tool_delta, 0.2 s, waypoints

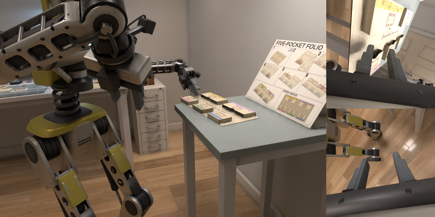R -84 156 524, 0 81 59, 90 26 -36, 45. L 144 348 1254, 34 47 -81, 18 -88 -44, 26. Camera 1191, -2 33 95, 100 6 0

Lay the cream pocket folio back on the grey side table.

R500500500 L499522542525497501500
